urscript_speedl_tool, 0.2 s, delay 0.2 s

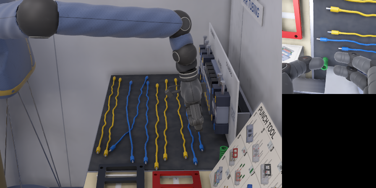R 171 692 1296, 17 98 -3, 0 3 100, 19, tips 0 -22 158, 15 20 160, -15 20 160. Base. Camera 821, -1 40 92, 100 3 0

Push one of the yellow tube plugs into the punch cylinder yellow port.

speedl(in_tool([0.025, 0.011, 0.009, 0.09, 0.07, 0.66]), a=5)
rq_move(222)
set_thumb([0.000, 0.000, 0.000])
set_index([0.000, 0.000, 0.000])
set_middle([0.000, 0.000, 0.000])
set_base([0.000, 0.000, 0.00])
